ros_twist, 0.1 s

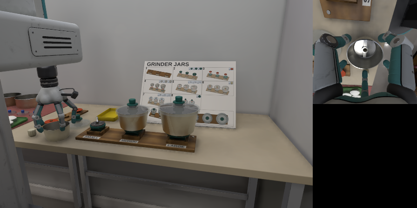R 391 197 61, 0 0 -100, -64 77 0, 110, tips 0 -63 146, 60 -20 147, 37 51 147, -37 51 146, -60 -19 147. Base. Camera -237 -368 346, 93 23 -27, 24 -97 -1

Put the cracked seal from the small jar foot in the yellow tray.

twist: {linear: {x: -0.004, y: -0.004, z: 0.053}, angular: {x: 0.00, y: 0.00, z: 0.00}}
gripper: {position: 0.111}
thumb: {thumb_x: 0.000, thumb_y: 0.000, thumb_z: 0.000}
index: {index_x: 0.000, index_y: 0.000, index_z: 0.000}
middle: {middle_x: 0.000, middle_y: 0.000, middle_z: 0.000}
ring: {ring_x: 0.000, ring_y: 0.000, ring_z: 0.000}
little: {little_x: 0.000, little_y: 0.000, little_z: 0.000}
cmd_vel: {linear: {x: 0.000, y: 0.000}, angular: {z: 0.00}}
